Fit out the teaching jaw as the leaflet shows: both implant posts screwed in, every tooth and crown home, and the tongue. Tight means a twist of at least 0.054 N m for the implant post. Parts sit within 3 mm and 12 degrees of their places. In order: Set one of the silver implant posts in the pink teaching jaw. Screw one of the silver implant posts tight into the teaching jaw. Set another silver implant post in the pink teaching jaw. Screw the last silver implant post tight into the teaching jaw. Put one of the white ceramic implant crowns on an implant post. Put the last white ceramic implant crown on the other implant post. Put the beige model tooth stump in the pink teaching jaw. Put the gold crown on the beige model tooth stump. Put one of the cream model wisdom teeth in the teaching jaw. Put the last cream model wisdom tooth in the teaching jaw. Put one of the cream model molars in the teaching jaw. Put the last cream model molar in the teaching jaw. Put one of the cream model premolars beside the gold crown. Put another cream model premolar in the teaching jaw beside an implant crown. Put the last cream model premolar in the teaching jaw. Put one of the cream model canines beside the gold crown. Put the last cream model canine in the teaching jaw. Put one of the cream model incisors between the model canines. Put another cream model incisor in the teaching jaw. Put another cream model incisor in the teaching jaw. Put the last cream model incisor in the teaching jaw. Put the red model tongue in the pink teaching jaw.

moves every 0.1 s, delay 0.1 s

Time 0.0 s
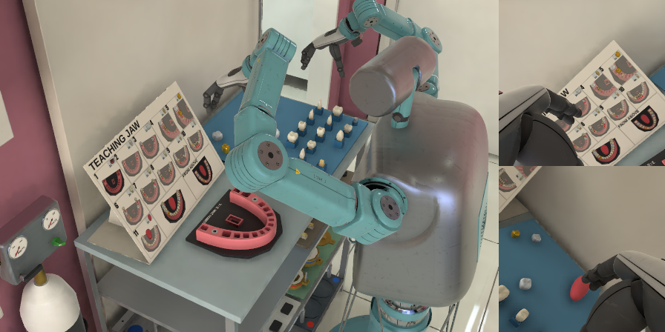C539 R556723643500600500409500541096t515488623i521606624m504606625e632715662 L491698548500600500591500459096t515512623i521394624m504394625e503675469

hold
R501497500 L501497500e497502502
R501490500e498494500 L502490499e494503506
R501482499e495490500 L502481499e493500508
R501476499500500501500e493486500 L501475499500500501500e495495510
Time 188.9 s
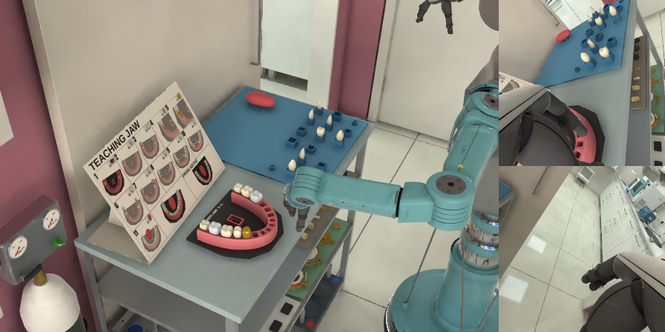C539 R652716703500600500433500574096t515488623i521606624m504606625e729702707 L530755518500600499527499404023t515480624i515426626m507457574e599700471

L512500553501481501500
L512500553501481501500
L513500553501481500500
L513500553501481500500
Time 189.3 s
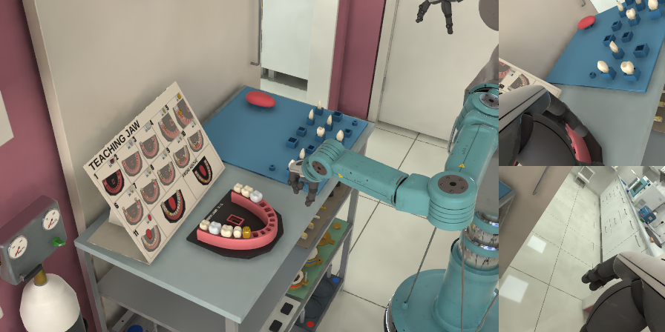C539 R652716703500600500433500574096t515488623i521606624m504606625e729702707 L535755540500600499552500415023t515480624i515426626m507457574e599699472

L512499553501481500500
L512500552501481500500
L511502551500481500500
L511507548500482500500
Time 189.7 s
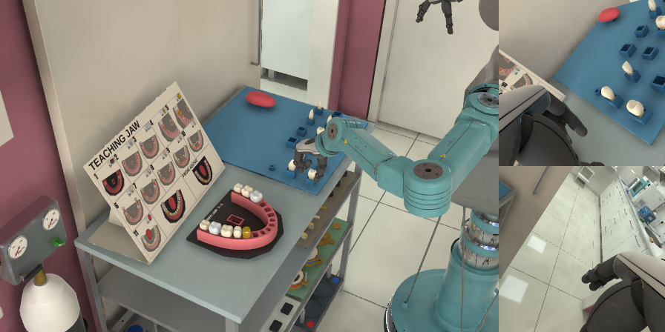C539 R652716703500600500433500574096t515488623i521606624m504606625e729702707 L541755562500600500573500432023t515480624i515426626m507457574e587697479

L509512544501484500500e461496542
L507519530501489500500e473498532
L503520515501494500500
L502514504
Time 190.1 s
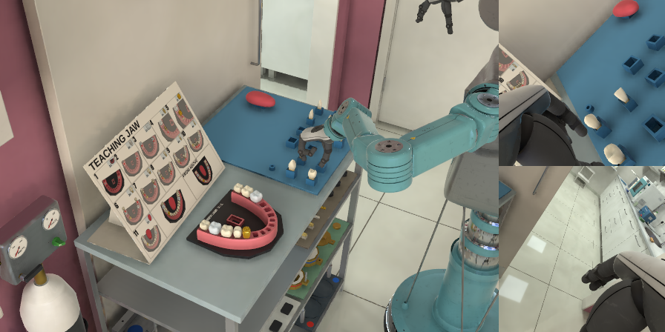C539 R652716703500600500433500574096t515488623i521606624m504606625e729702707 L546760580500600500586500449023t515480624i515426626m507457574e572696496

L500506501
hold
L500500500
L500501499t500497500i500503500
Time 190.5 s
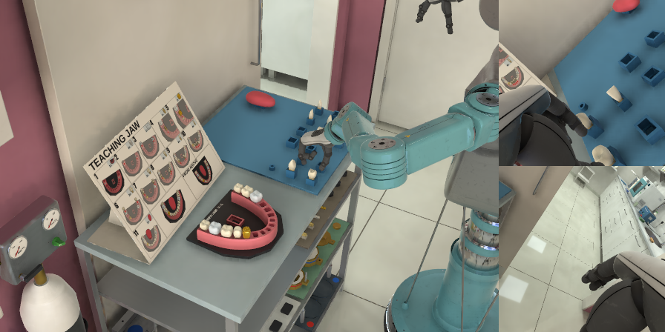C539 R652716703500600500433500574096t515488623i521606624m504606625e729702707 L546764581500600500587500451023t515480624i515426626m507457574e571697498

L500506499499502500500t500495500i500505500
L500512499499504500500i500505500
L500516500t500496500i500505500
L500515500t500497500i500505500
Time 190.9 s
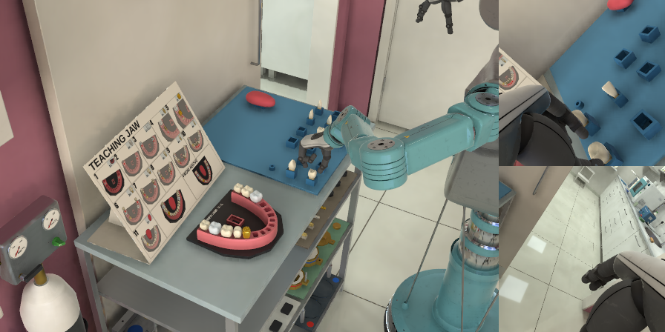C539 R652716703500600500433500574096t515488623i521606624m504606625e729702707 L546767581500600499585499448016t515475624i516431626m507457574e571697498

L500510500t500497500i500505500
L499505500t500497500i500506500
Lt500496500i500506500
Lt500499500i500504500
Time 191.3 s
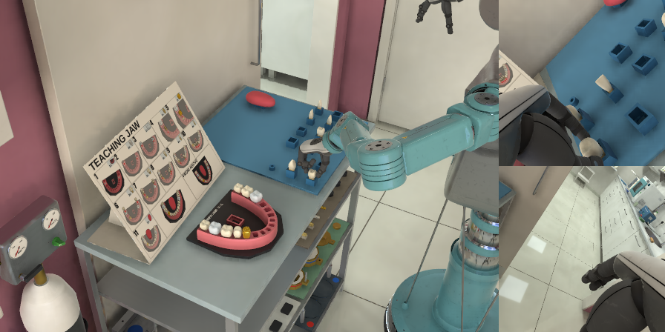C539 R652716703500600500433500574096t515488623i521606624m504606625e729702707 L546771581500600499585500448011t516472624i516437626m507457574e570699499

Lt500497499i501504498
Lt500495499i501506498m500500497
hold
Lt500493499i500506499m500500497
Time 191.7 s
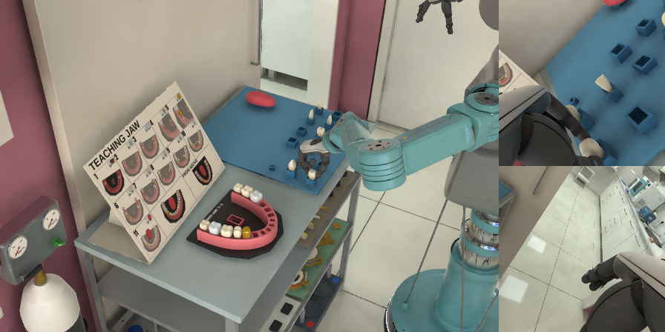C539 R652716703500600500433500574096t515488623i521606624m504606625e729702707 L546771581500600499585500448010t516472624i516438625m507457572e570699499

L500499500m500500497
L500489500m500500497
L500477499m500500497
L498464498500499500500
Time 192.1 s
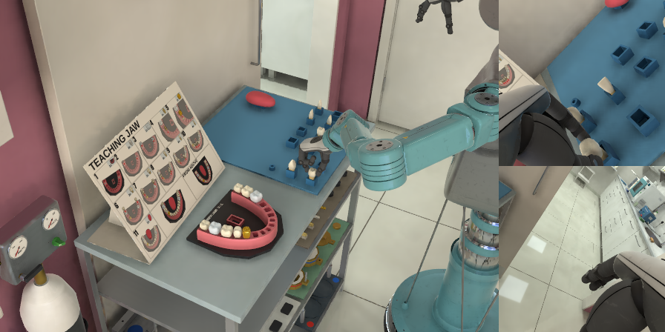C539 R652716703500600500433500574096t515488623i521606624m504606625e729702707 L546768581500600499585500448009t515472625i515438626m507456569e571698498

L494458497500497500500m500500497
L485464491500491500500
L477477485500485500500
L472488481500482500500
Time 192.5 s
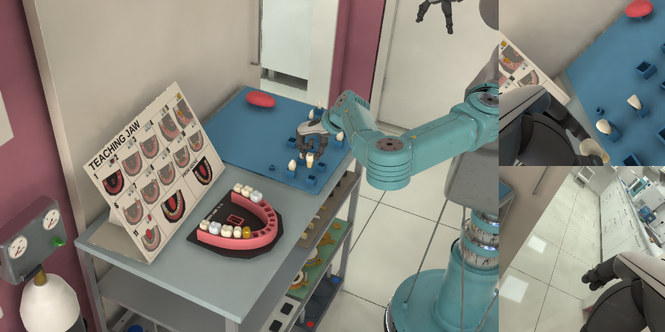C539 R652716703500600500433500574096t515488623i521606624m504606625e729702707 L541753578500600500590500456009t515472625i515438626m507456566e573695495

L472496481500482500500
L474499480500482501500e499495501
L477500478499482501500e500498501
L479499477499482500500e501501498
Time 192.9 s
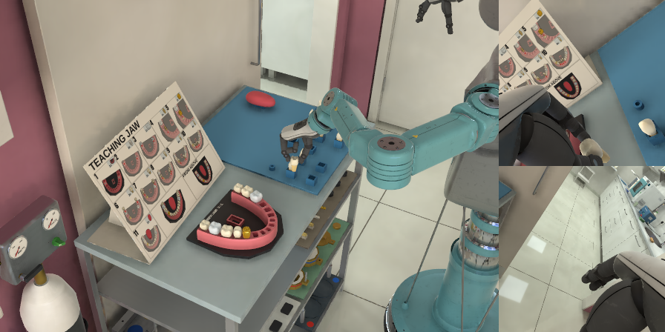C539 R652716703500600500433500574096t515488623i521606624m504606625e729702707 L530751570500600500598500481009t515472625i515438626m507456566e573693494

L482501475500482500500e501500499
L483500475500482501500
L484499474500482501500
L486500474500482500500
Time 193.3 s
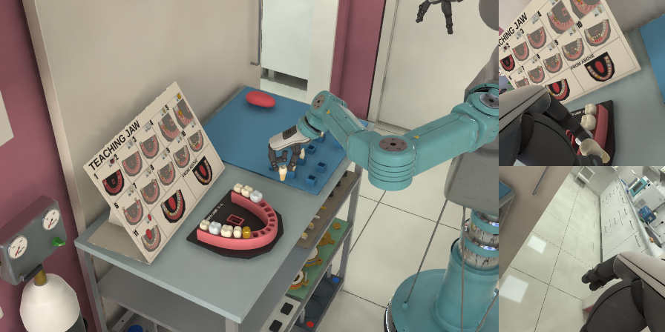C539 R652716703500600500433500574096t515488623i521606624m504606625e729702707 L522751560500600500600500507009t515472625i515438626m507456566e574693494

L487500473500482500500
L489500475499483500500
L490500478499485500500
L492500482500488500500
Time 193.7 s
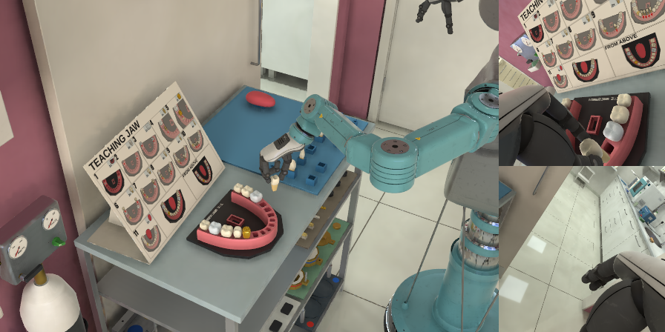C539 R652716703500600500433500574096t515488623i521606624m504606625e729702707 L517751549500600500595500532009t515472625i515438626m507456566e575694492

L493501486500491500500
L495503489500493500500
L496504491499494501500
L497503494499496501500
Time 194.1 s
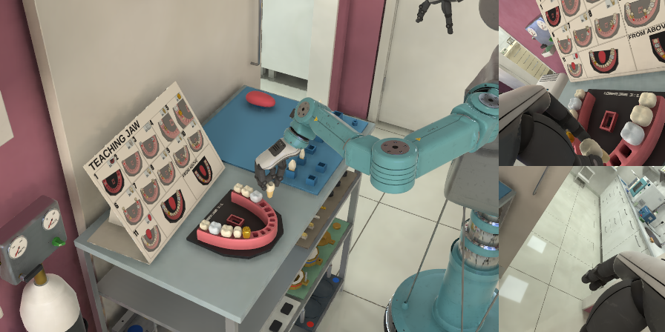C539 R652716703500600500433500574096t515488623i521606624m504606625e729702707 L514752543500600500590500544009t515472625i515438626m507456566e575694492

hold
hold
hold
L499503499501505499500
L498508499501509499500
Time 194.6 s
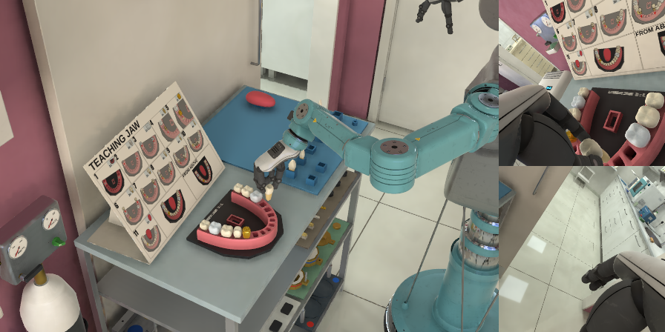C539 R652716703500600500433500574096t515488623i521606624m504606625e729702707 L513752542499600499589501546009t515472625i515438626m507456566e575694492

L499515499501507499500
L500521500
L500522500
L500520500
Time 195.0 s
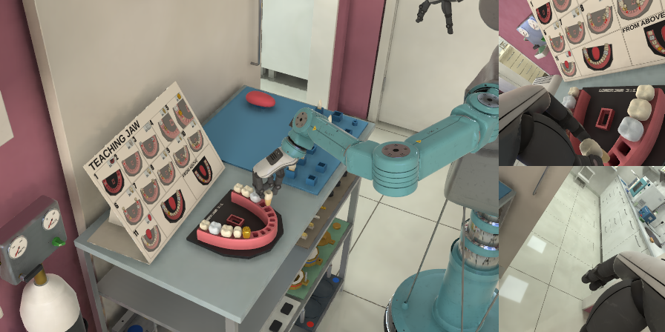C539 R652716703500600500433500574096t515488623i521606624m504606625e729702707 L513758542501600500592499538009t515472625i515438626m507456566e576696491

L500517500
L500514500
L500511500
L500507500
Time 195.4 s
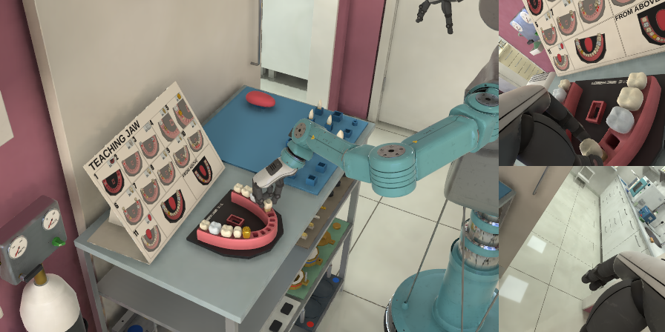C539 R652716703500600500433500574096t515488623i521606624m504606625e729702707 L513765542501600500592499538009t515472625i515438626m507456566e575697492

hold
L500501500
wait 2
L500502500t500497499i500503499
Lt500501500i500501500
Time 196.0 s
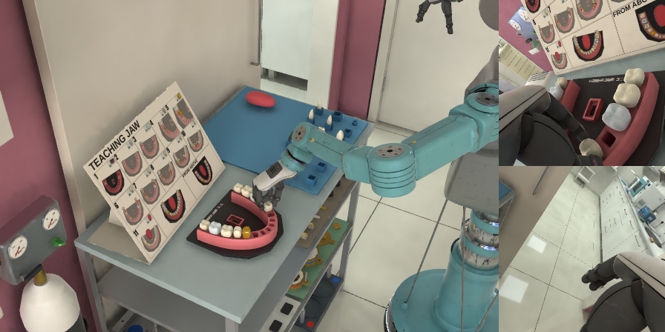C539 R652716703500600500433500574096t515488623i521606624m504606625e729702707 L513767542501600500592499538009t515472625i515438626m507456566e574697493

Li500499500
Lt500501500i500498500
L500500500t500502500i500497500
L500497500t500503500i499497500
L500487500t500508500i500491500m500500502
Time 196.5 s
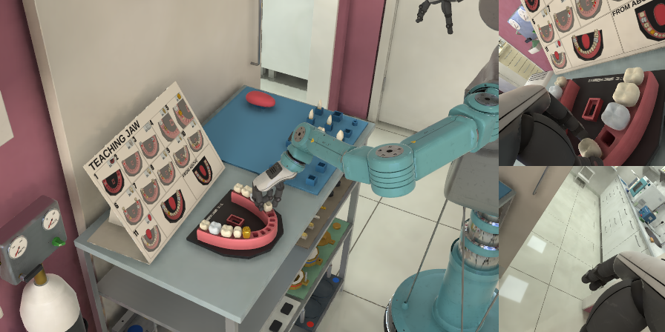C539 R652716703500600500433500574096t515488623i521606624m504606625e729702707 L513768542501600500592499538012t515474625i515436626m507456566e574698493

L501477501500501500500i500491500m500502504
L504473507500503500500t500504500m499500507
L507474516500505500500e498492502
L511483526500507500500t500499500m500499504
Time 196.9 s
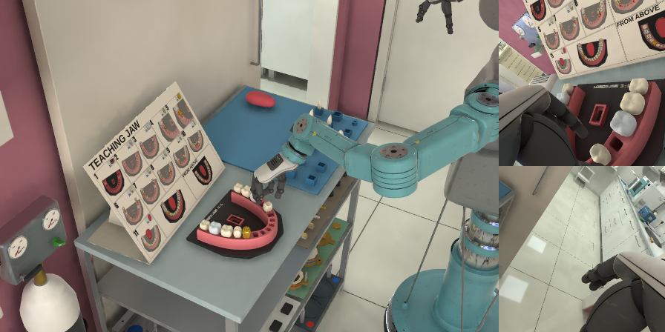C539 R652716703500600500433500574096t515488623i521606624m504606625e729702707 L513760543501600501593499537023t515481625i515427626m507458570e575696491

L514492533500509500500
L518498540500511500500
L520499544500512500500m500500501
L522500547500513500500
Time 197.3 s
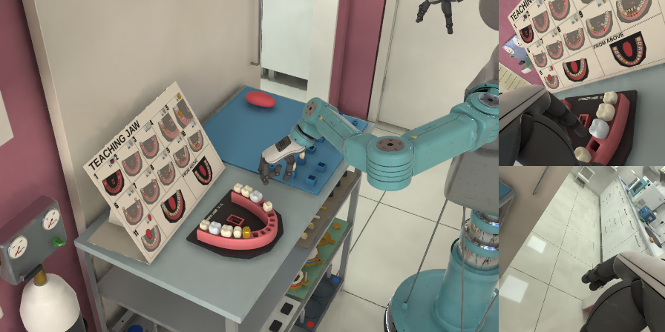C539 R652716703500600500433500574096t515488623i521606624m504606625e729702707 L519755556500600500597500525023t515480625i515426626m507457573e572694495

L522500548500514500500e485495525
L522500548500514500500e485494527
L522499549500514500500e485496531
L523500549500514499500e486498532
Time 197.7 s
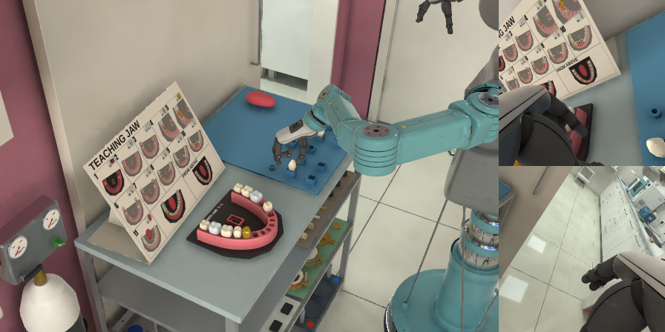C539 R652716703500600500433500574096t515488623i521606624m504606625e729702707 L529755576500600500600500505023t515480625i515426626m507457574e566693506

L522500548501513499500e488498532
L522500548501513500500e489498534
L522499548501514500500e491499535
L522500548500514500500e492499537
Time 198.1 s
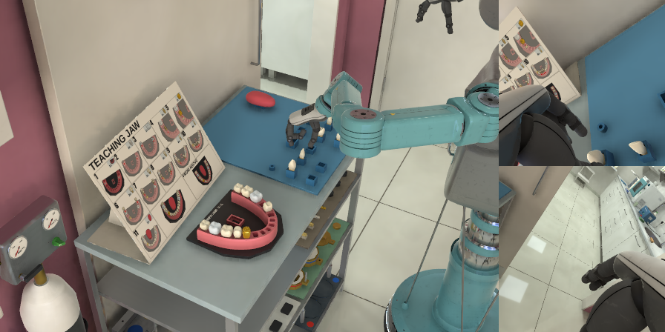C539 R652716703500600500433500574096t515488623i521606624m504606625e729702707 L539755596500600500599500486023t515480625i515426626m507457574e561692520

L522500548500514500500e494498538
L522500548500513500500e496500538
L521500547501513500500e499500538
L521507544501513500500e501504537
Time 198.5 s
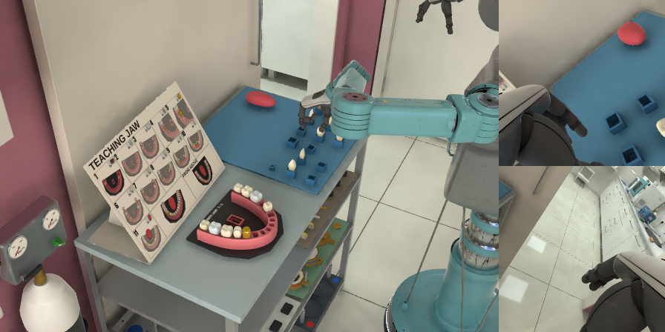C539 R652716703500600500433500574096t515488623i521606624m504606625e729702707 L549755616500600500594500466023t515480625i515426626m507457574e559691537

L518514538501511500500e502508533
L512519526501507500500
L506520513500504500500
L502513505
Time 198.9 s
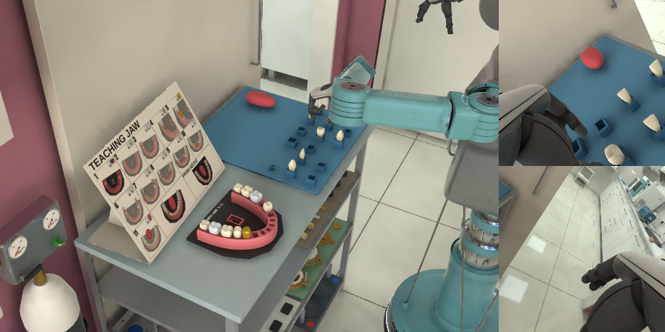C539 R652716703500600500433500574096t515488623i521606624m504606625e729702707 L557760632501600500588500452023t515480625i515426626m507457574e560694550

hold
hold
hold
L499507499501502500500t500494500i500507500
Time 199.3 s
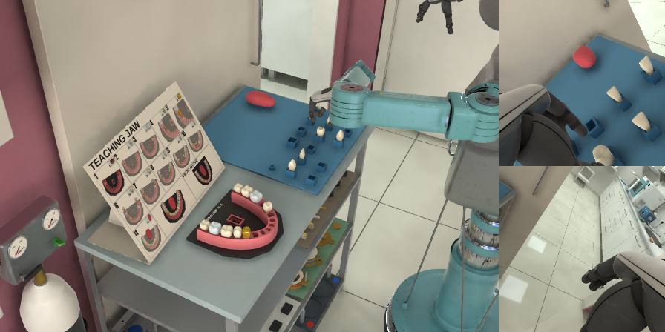C539 R652716703500600500433500574096t515488623i521606624m504606625e729702707 L557763633501600500587500451023t515480625i515426626m507457574e560696552

L498515499500504500500
L498518499500503501500i500508500
L499516500t500495500i500508500
L501512500t500495500i500508500
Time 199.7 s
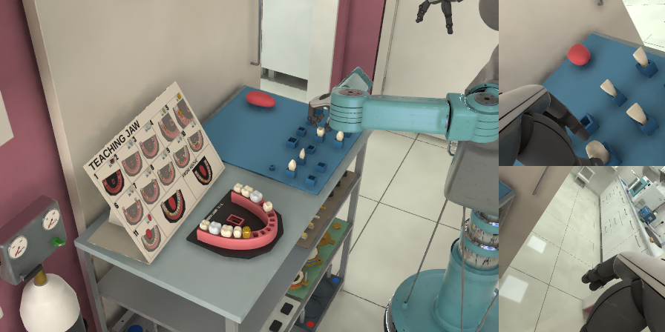C539 R652716703500600500433500574096t515488623i521606624m504606625e729702707 L557769633500600500585500448014t515474625i515434626m507457574e560699551

L500506500t500495500i501508500
L500502500t500499500i501504499
L500502500t500495498i501508497m500500499
Lt501493498i501508497m500500497
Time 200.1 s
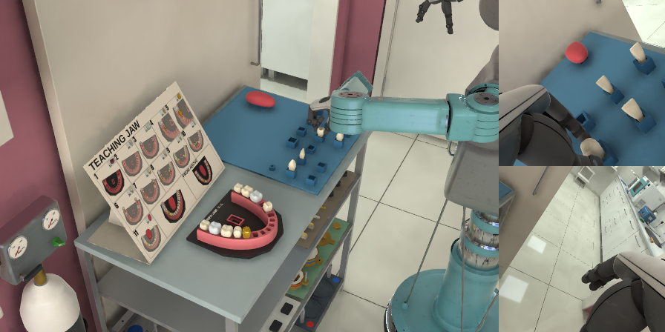C539 R652716703500600500433500574096t515488623i521606624m504606625e729702707 L557771633500600501585501448010t515473625i516439626m507457574e561701552

Li501507498
L501499500i501506498m500500497
L501489500m500500497
L499475499e499483497
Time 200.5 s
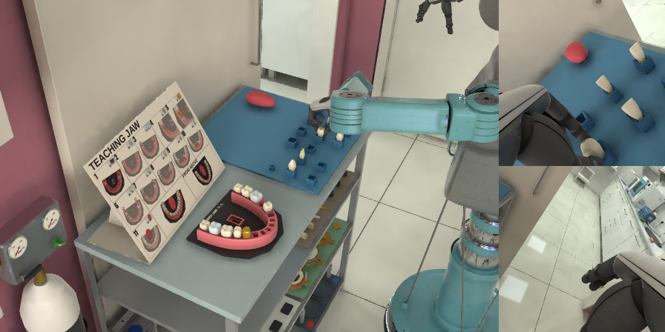C539 R652716703500600500433500574096t515488623i521606624m504606625e729702707 L557770633500600500585500448009t515472625i515439626m507457571e561701552

L496462493500498500500m500500497e498476491
L493457485500495500500e498475484
L486466472500489499500m500500497e498483474
L478479459500484499500e499490466
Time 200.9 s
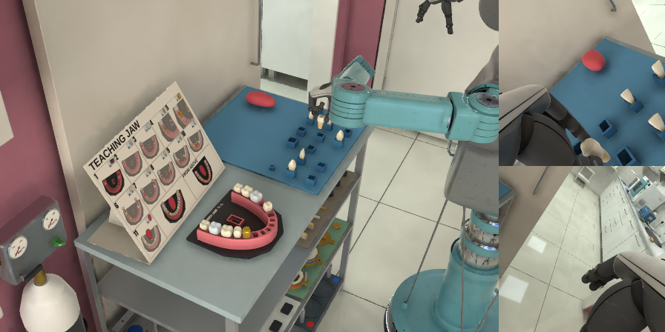C539 R652716703500600500433500574096t515488623i521606624m504606625e729702707 L555755629500600501588501452009t515472625i516439626m507456568e560693548

L475491451499481500500e500495463
L474496450499480500500e502498464
L474499451499480500500e504499466
L475500451500481500500e506500467
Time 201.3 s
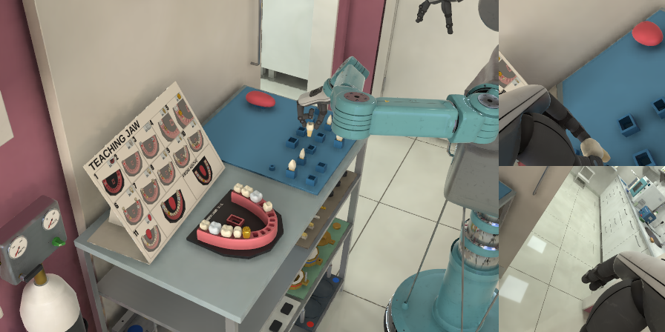C539 R652716703500600500433500574096t515488623i521606624m504606625e729702707 L544751609500600501598500478009t515472625i516439626m507456566e559690533

L475501450500481500500
L474501450499480500500
L474501451499480500500
L474500451500481500500
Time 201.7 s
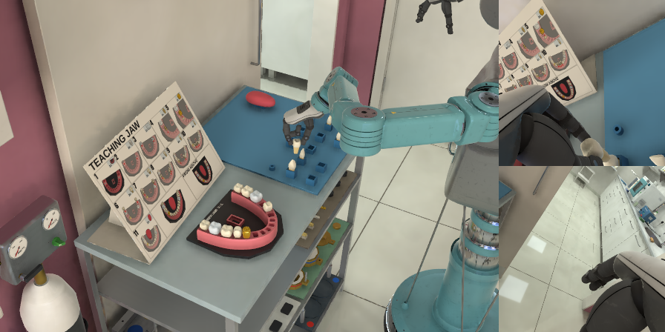C539 R652716703500600500433500574096t515488623i521606624m504606625e729701707 L532751588500600501600500506009t515472625i516439626m507456566e562691519

L475500451500481500500
L475500450499480500500e509499479
L474501451499480500500
L474500453500481500500
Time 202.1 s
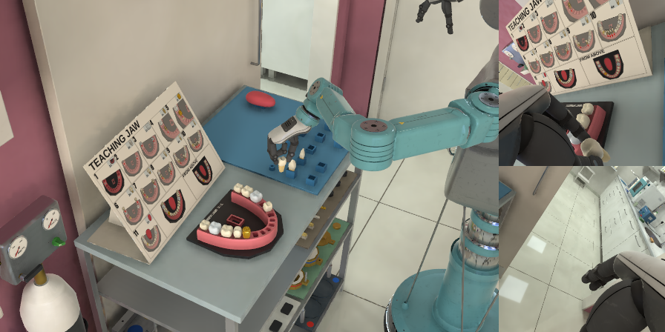C539 R652716703500600500433500574096t515488623i521606624m504606625e729701707 L521751568500600501594500534009t515472625i516439626m507456566e566692508

L478500457500484500500
L482500463499486500500
L486503473499489500500
L490504481500492501500
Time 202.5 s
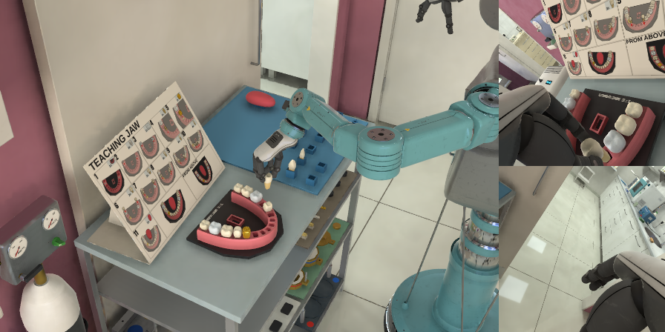C539 R652716703500600500433500574096t515488623i521606624m504606625e729702707 L512752551501600501584499555009t515472625i516439626m507456566e569693501

L495503490500496501500
L498501496
hold
hold
L501504499500502500500
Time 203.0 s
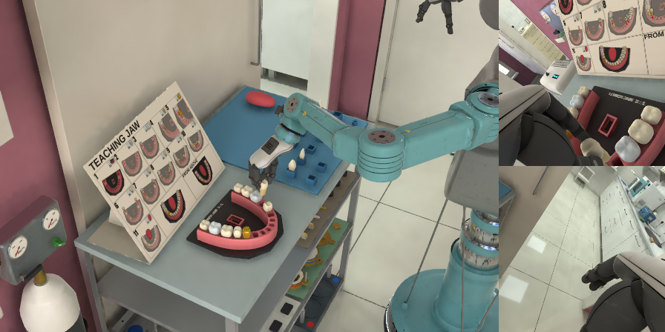C539 R652716703500600500433500574096t515488623i521606624m504606625e729702707 L510753547500600501581500559009t515472625i516439626m507456566e569693500

L501508498501503499500
L500515498
L500519499
L500521500
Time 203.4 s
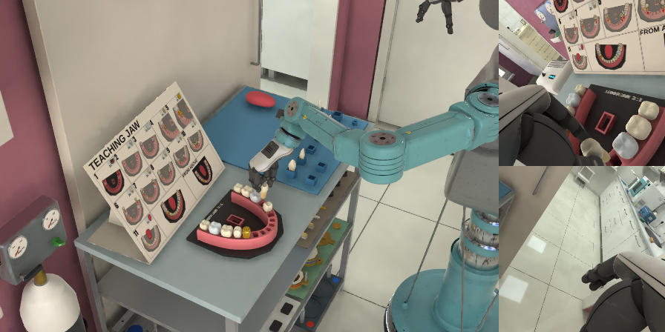C539 R652716703500600500433500574096t515488623i521606624m504606625e729702707 L510756546501600501582498557009t515472625i516439626m507456566e570694500

L500519500
L500516500e498501503
L500513500
L500510500
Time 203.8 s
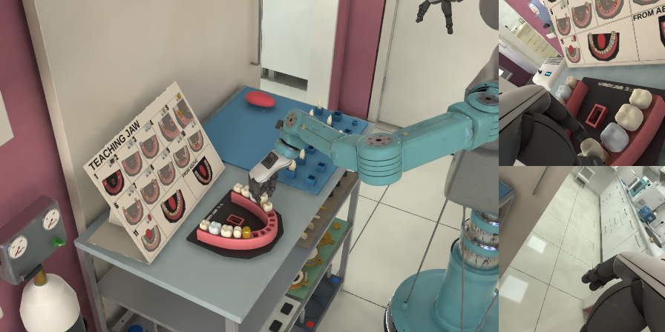C539 R652716703500600500433500574096t515488623i521606624m504606625e729702707 L510764546501600501582498557009t515472625i516439626m507456566e569696501

L500508500
hold
hold
hold
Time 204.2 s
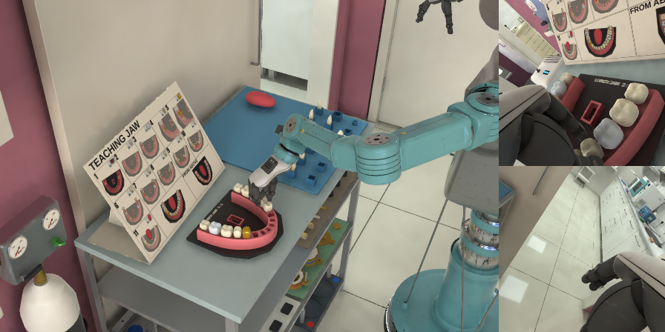C539 R652716703500600500433500574096t515488623i521606624m504606625e729702707 L510767546501600501582498557009t515472625i516439626m507456566e569697501

L500501500t501495499i500504499m500499499
L500502500t500498500i500501500m500499500
Lt500501500i500499500m500501500
L500501500t500502500i500499500m500501501
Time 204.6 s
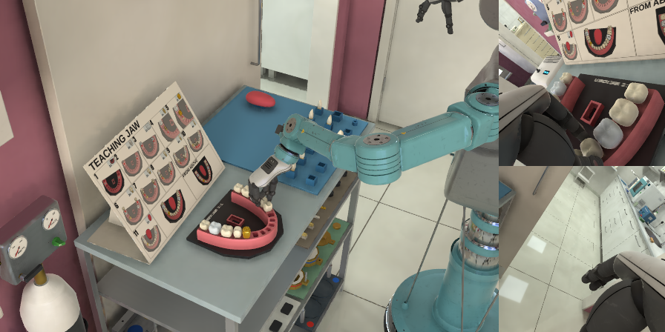C539 R652716703500600500433500574096t515488623i521606624m504606625e729702707 L510767547501600502582499557011t515473625i515438626m507456566e569697501

L500500500t500502500i500498500
L500497500t500502500i500498500
L500486500t500505500i500493500m500500501
L501476501t500506500i500491500m500500504
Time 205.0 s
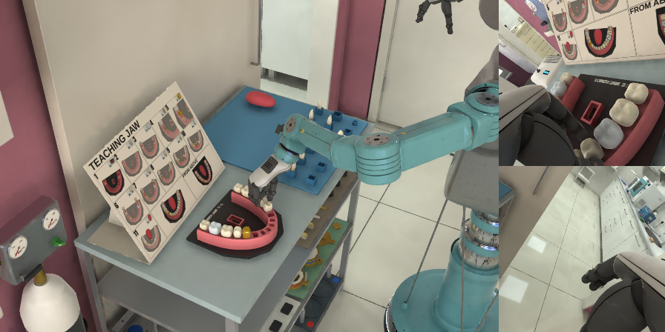C539 R652716703500600500433500574096t515488623i521606624m504606625e729702707 L510767546501600501582498557014t515475625i515436626m507457566e569697501

L503473506500504501500t500503500m500500505
L505477511500508501500m499500505
L507485515499511500500m499500504
L508493517499513500500
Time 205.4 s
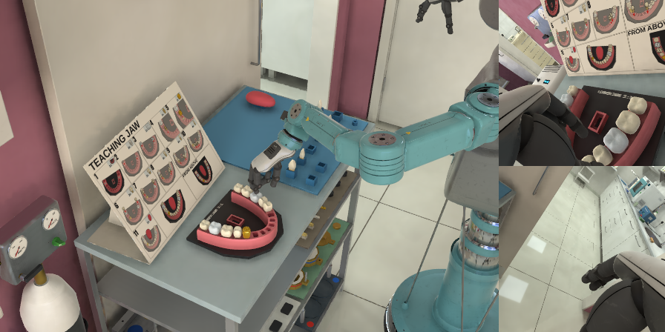C539 R652716703500600500433500574096t515488623i521606624m504606625e729702707 L511756550500600501586500551022t515479625i515428626m506457572e570695499

L509497519500514500500
L510499519500514500500
L511500520500516500500
L511500523500518500500e499498502
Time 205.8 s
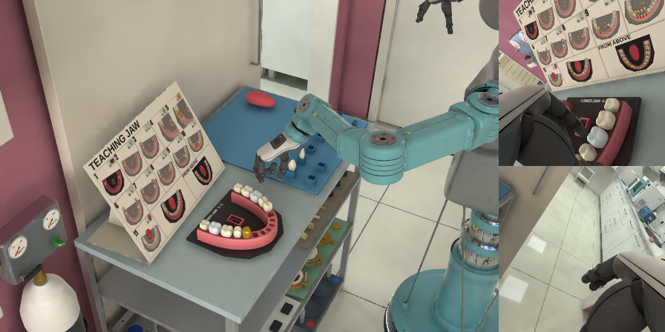C539 R652716703500600500433500574096t515488623i521606624m504606625e729702707 L516755557500600500595500532022t515479625i515427626m506457573e570694499

L512500525500519500500e499496501
L512500526500519500500
L513501525500519499500
L512500525500519499500
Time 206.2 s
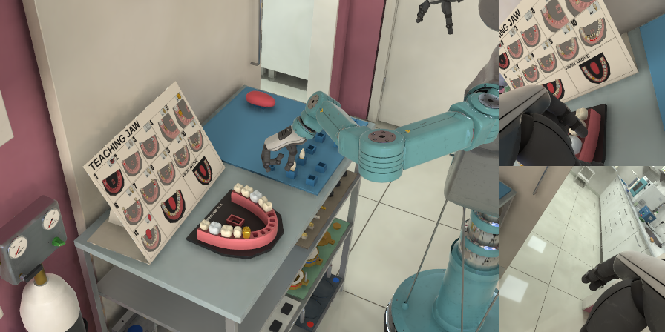C539 R652716703500600500433500574096t515488623i521606624m504606625e729702707 L521755568500600500600500505022t515479625i515427626m506457573e570693500

L512500524500518500500
L512500525500518500500
L512502524500518500500
L512504523500518500500
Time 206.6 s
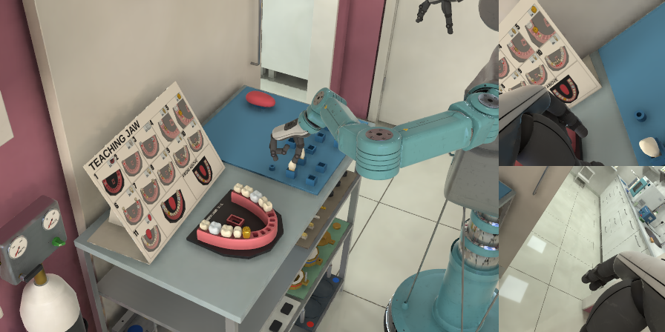C539 R652716703500600500433500574096t515488623i521606624m504606625e729702707 L526755578500600499598500478022t515479625i515427626m506457573e568693502

L511507522501517500500
L511510522501516500500
L508515517500512500500e495501510
L505519510500508500500
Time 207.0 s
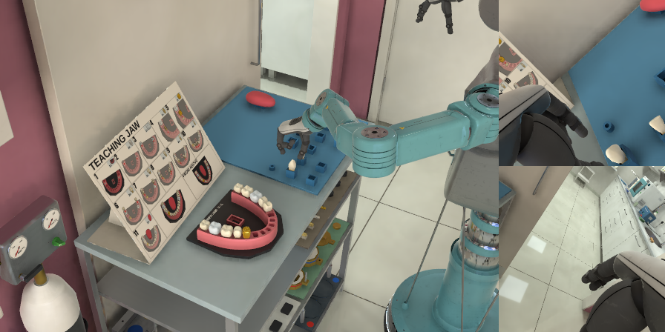C539 R652716703500600500433500574096t515488623i521606624m504606625e729702707 L531759587500600500589500455022t515479625i515427626m506457573e567694505

L502513505
hold
hold
hold
L500507499500502499500t500494500i499506500
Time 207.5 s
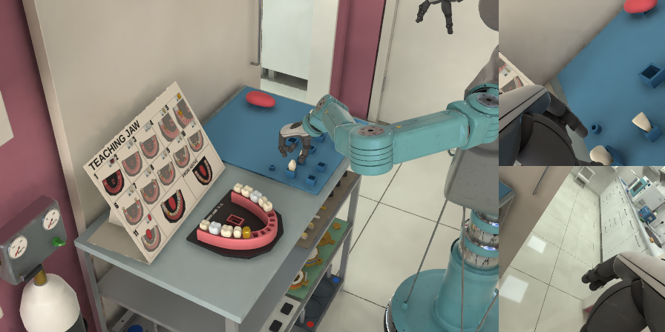C539 R652716703500600500433500574096t515488623i521606624m504606625e729702707 L532763589500600500587500451022t515479625i515427626m506457573e566695507

L499513498500503499500
L499516498t500494500i500507500
L499515500501501500500t500495500i500508500
L500511500t500495500i501507500
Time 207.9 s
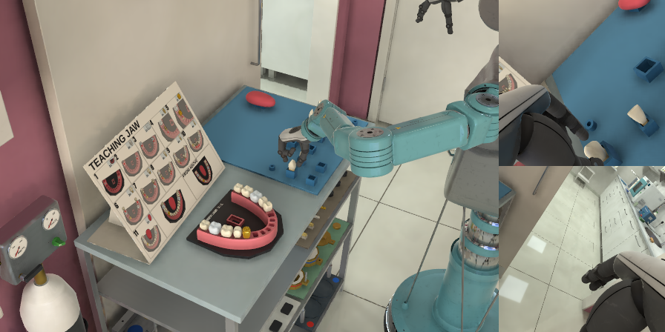C539 R652716703500600500433500574096t515488623i521606624m504606625e729702707 L532767588501600500586499449014t515474625i515433626m506457573e566697507

L500505500t500495500i501508500
Lt500499499i500504499
Lt501496499i501507498
Lt501493498i501508497m500500497
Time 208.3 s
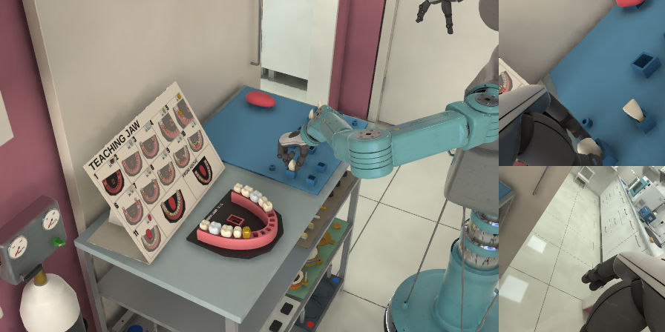C539 R652716703500600500433500574096t515488623i521606624m504606625e729702707 L532770589501600500586500448008t515471625i515439627m506457574e566698507

Li501506498
L500499500m500500497
L500490500m500500497
L500478500m500500497
